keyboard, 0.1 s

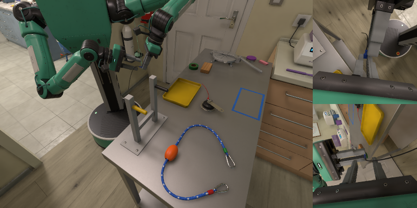R -102 347 638, 89 42 19, -42 91 -8, 36. L -66 356 635, -42 90 -9, -20 1 98, 9. Camera 505, -2 70 72, 100 2 0

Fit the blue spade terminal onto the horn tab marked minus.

L> x9
